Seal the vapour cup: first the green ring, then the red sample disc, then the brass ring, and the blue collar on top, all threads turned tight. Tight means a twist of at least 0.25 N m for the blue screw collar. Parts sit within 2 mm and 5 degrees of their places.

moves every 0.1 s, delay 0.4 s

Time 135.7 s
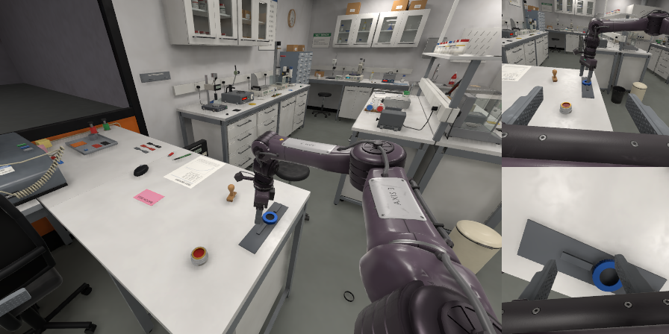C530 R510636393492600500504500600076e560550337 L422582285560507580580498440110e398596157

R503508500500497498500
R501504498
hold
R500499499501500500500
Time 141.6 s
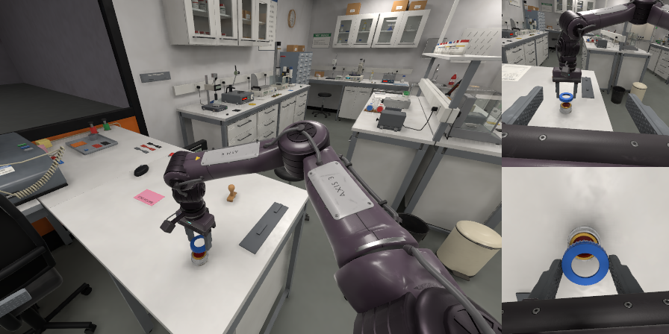C530 R457635359500600500413500549061e525542338 L422582285560507580580498440110e398597157

R499502496
R497506493
R498508492
R498508494
R499507496
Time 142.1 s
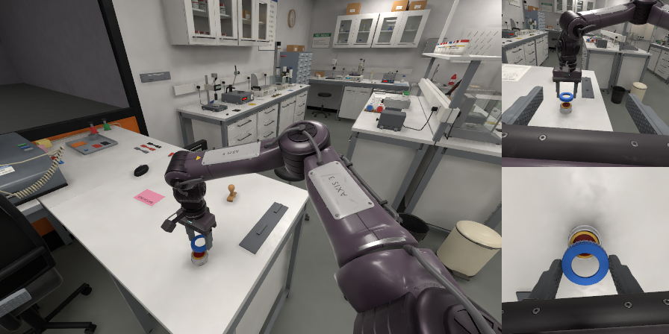C530 R457636359500600500413500549061e525542338 L422582285560507580580498440110e398597157

R500507498
R501506499
R502505499
R502504499
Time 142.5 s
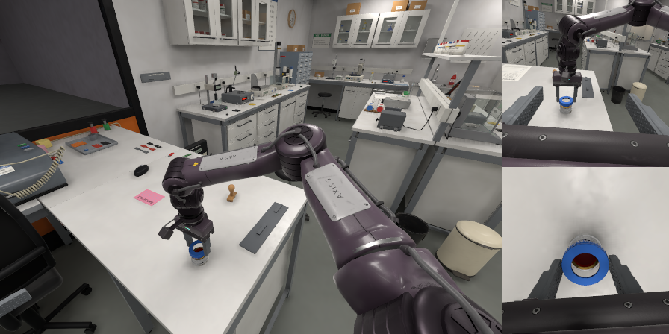C530 R456639356500600500413500549061e524543338 L422582285560507580580498440110e398597157

R501504500
R501503500
R501504499
R501505499
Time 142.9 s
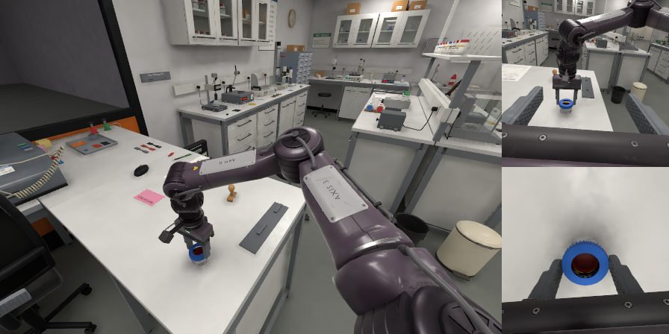C530 R456642356500600500413500549061e524545339 L422582285560507580580498440110e398597157

R501507499
R501508499
hold
hold
